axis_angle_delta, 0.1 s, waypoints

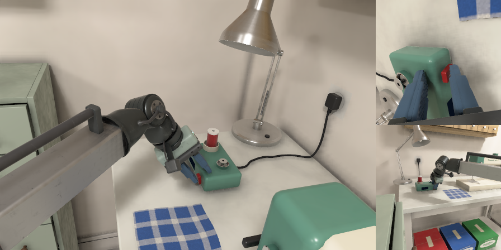R 1021 -103 905, 43 -43 -79, -56 56 -61, 31. Camera 506 -312 1336, 79 39 -48, 48 -88 8

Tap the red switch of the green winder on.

position: 0.0 0.0 0.0; rotation: 0.23 0.75 0.61 0.1; gripper: 1.9
